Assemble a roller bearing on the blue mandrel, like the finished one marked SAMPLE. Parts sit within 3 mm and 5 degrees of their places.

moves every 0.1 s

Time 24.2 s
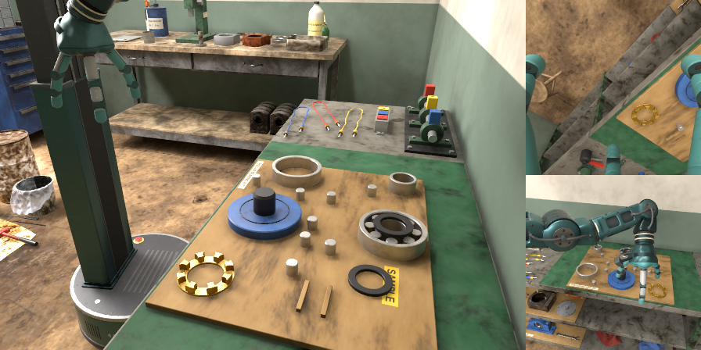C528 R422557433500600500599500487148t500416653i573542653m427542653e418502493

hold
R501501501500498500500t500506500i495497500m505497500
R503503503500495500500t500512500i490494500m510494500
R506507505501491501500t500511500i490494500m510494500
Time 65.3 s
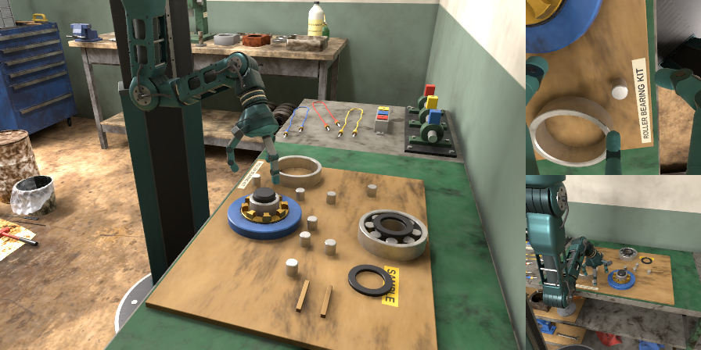C528 R498611473500600500448500586113t500419652i549528653m451528652e428571507

Rt500488495i489494501m510494501
Rt500479490i489494501m510494501
Rt500480489i490494501m509495501
Rt500485491i490494500m510494501
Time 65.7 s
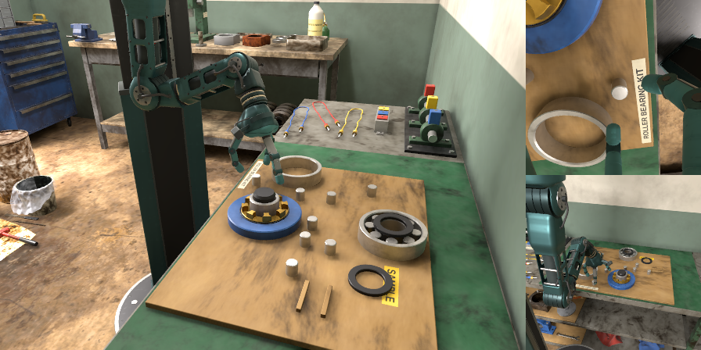C528 R498611473500600500448500586107t500398643i536521654m463521653e428571507

Rt500490493i490494500m510494500
Rt500492495i490494499m510494499
Ri491495499m510494499
Rt500495497
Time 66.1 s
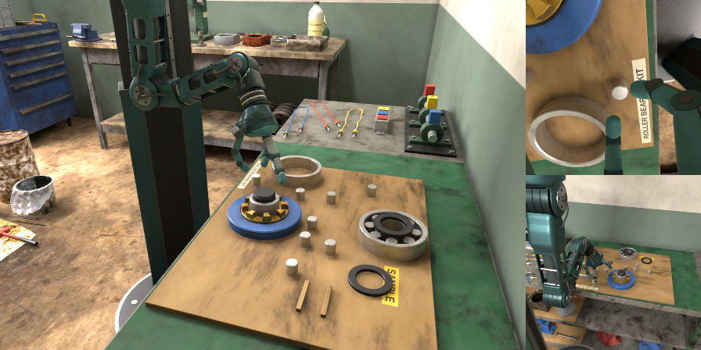C528 R498611473500600500448500586096t500388636i524514653m475514653e428571507

Rt500494495
Rt500494495
hold
hold
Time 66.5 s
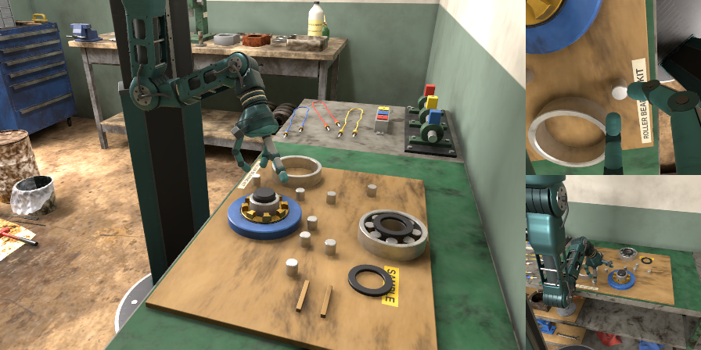C528 R498611473500600500448500586097t500382631i522513653m478513653e428571507

R500504500t500501500
R499509500
R499513500t500500499
R500514500t500498499
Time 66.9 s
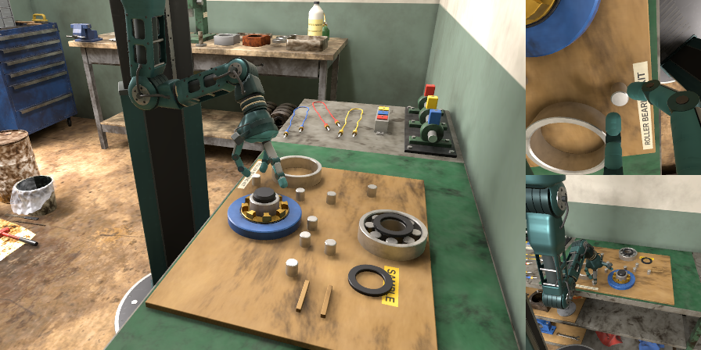C528 R498615473500600500449500586095t500384633i522513653m478513653e427571507

R500511500t500498499
R500507500t500498499
Rt500501501
R500501500
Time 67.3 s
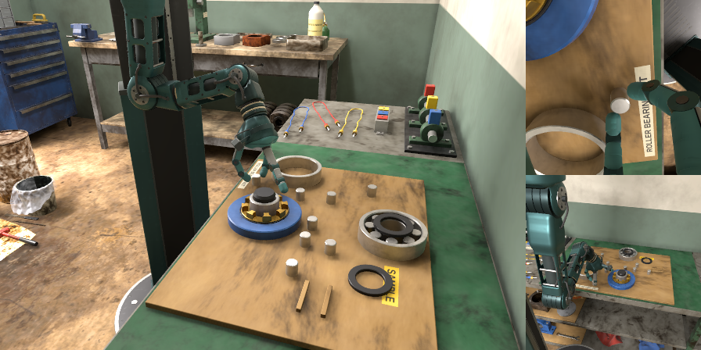C528 R498618473500600500448500586096t500382632i522513653m478513653e426571507

hold
Rt500499499
Ri493496500m507496500
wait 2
Ri496498499
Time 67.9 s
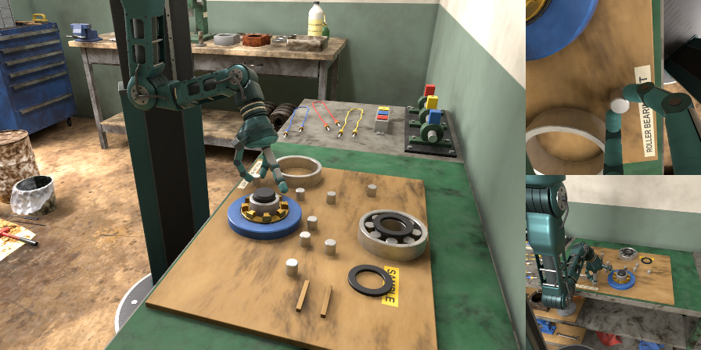C528 R497618473500600500448500586090t500381631i518510653m482510653e426571507

Ri494497498m505497498
Ri492496497m507496497
Ri491495497m508495496
Ri490494496m510494495
